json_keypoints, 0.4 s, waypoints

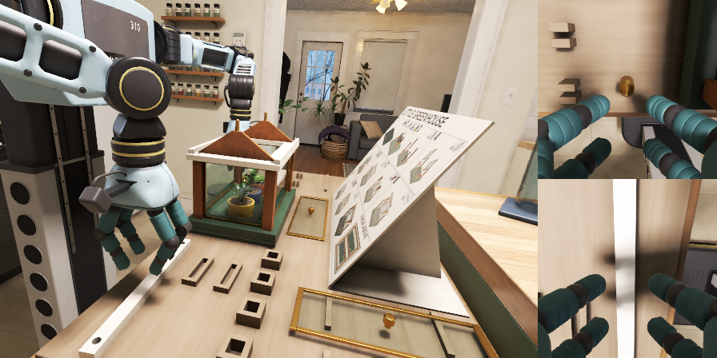R 365 -296 65, 0 0 -100, -100 -8 0, 30, tips 19 -23 131, 19 23 131, -19 23 131, -19 -23 131. L 335 185 73, 0 0 -100, -1 -100 0, 25, tips 19 20 131, 19 -20 131, -19 -20 131, -19 20 131. Base. Camera 592 -596 295, -19 93 -30, 97 22 7
{"right": {"points": [365.3, -296.3, 185.3, 389.8, -293.8, 65.3, 340.5, -297.6, 65.3], "thumb": [18.7, -22.9, 131.2], "index": [18.6, 22.9, 131.3], "middle": [-18.6, 23.3, 130.8], "ring": [-18.6, -22.7, 131.3]}, "left": {"points": [335.0, 185.2, 193.2, 334.9, 163.0, 73.2, 335.3, 207.5, 73.2], "thumb": [18.7, 20.4, 131.1], "index": [18.6, -20.4, 131.0], "middle": [-18.6, -20.2, 131.1], "ring": [-18.6, 20.3, 131.1]}, "base": [0.0, 0.0, 0.000]}

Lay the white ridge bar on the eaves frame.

{"right": {"points": [367.4, -295.4, 147.1, 386.4, -294.5, 27.0, 347.8, -297.2, 27.1], "thumb": [18.7, -17.9, 130.7], "index": [18.6, 17.4, 130.8], "middle": [-18.6, 19.4, 130.3], "ring": [-18.6, -17.7, 130.8]}, "left": {"points": [334.9, 185.2, 193.3, 334.8, 162.8, 73.3, 335.2, 207.4, 73.3], "thumb": [18.7, 20.4, 130.8], "index": [18.6, -20.5, 130.8], "middle": [-18.6, -20.4, 130.9], "ring": [-18.6, 20.6, 130.8]}, "base": [0.1, 0.1, 0.000]}
